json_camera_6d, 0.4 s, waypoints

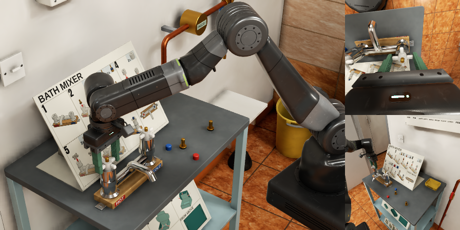R -174 127 1450, 0 83 56, -58 46 -67, 57. Base. Camera 1046, 0 -83 -56
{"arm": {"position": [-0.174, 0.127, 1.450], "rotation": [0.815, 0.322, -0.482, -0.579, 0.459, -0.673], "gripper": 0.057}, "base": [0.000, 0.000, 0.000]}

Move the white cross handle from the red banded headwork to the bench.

{"arm": {"position": [-0.173, 0.098, 1.431], "rotation": [0.815, 0.321, -0.482, -0.579, 0.459, -0.673], "gripper": 0.047}, "base": [0.000, 0.000, 0.000]}
